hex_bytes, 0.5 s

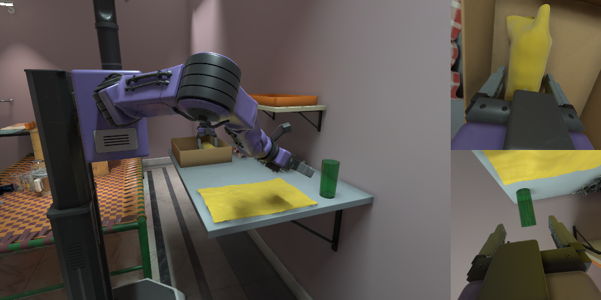R 240 264 751, 80 50 33, -37 -1 93, 92. L -102 353 1334, 11 95 -29, -94 0 -34, 83. Base. Camera 1191, 0 26 97, 100 1 0

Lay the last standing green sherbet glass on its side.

7CF7F78DB80080080005D7AF7FB6E38008008001D7800800800
